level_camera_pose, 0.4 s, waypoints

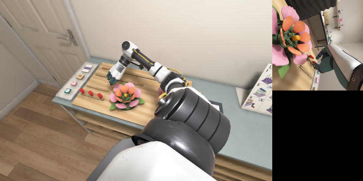R -153 553 487, -57 82 5, -24 -11 -96, 7, tips 16 31 124, 15 63 125, 6 43 74, -10 41 66, -21 39 59. Base. Head -53 53. Camera 691, 0 80 60, 100 0 0
R462638372443582505476489404007t500500500i500500500m500500500r500500500l500500500 B500500500 E500500

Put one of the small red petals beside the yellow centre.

R445643363452583471464452420007t501500500r500499499
